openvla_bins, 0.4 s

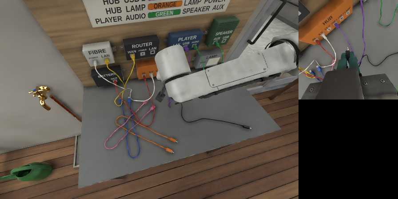R 94 -83 526, 16 3 99, 95 25 -17, 11. Base. Head -14 57. Camera 601, 0 -54 -84

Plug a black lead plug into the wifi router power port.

74 88 139 128 88 66 0 128 128 128 128 128
